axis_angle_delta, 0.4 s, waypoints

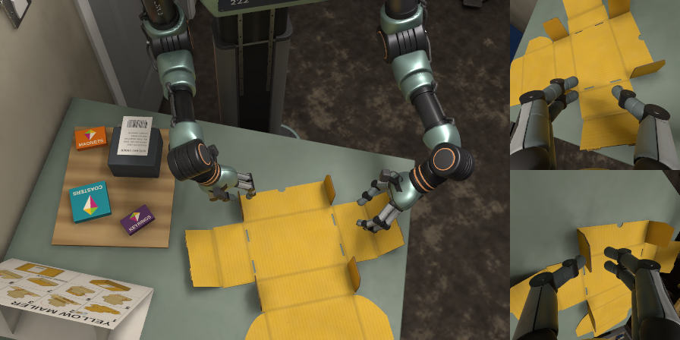R 332 -122 96, 1 42 -91, 0 91 42, 26, tips 0 -22 145, 12 21 147, -12 21 147. L 450 151 130, 4 -67 -74, -93 24 -27, 48, tips 0 34 145, 12 -32 146, -12 -32 146. Base. Camera 843 -203 1278, -43 10 -90, 20 98 1

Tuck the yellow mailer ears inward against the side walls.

right position: 0.0 0.0 -0.1; gripper: 2.6; thumb: 0.0 0.0 0.0; index: 0.0 0.0 0.0; middle: 0.0 0.0 0.0
left position: -0.1 -12.7 -7.3; rotation: -0.38 0.62 0.69 15.3; gripper: 5.1; thumb: 0.0 0.0 0.0; index: 0.0 -0.1 0.0; middle: 0.0 -0.1 0.0
base: 0.0 0.0 0.0
